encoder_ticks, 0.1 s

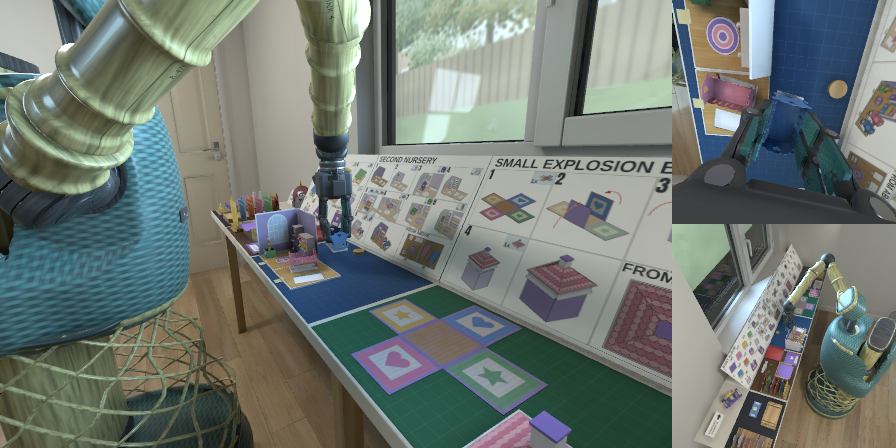R joints 126 30 57 125 -71 -63 -14, 558 -31 94, 0 1 -100, 100 9 0, 39. Torso joints 440. Camera 414 -787 304, 18 95 -24, 98 -20 -5
3477,2393,2699,3475,1244,1332,1894,39,440

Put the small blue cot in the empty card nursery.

3513,2403,2678,3501,1263,1344,2072,35,440
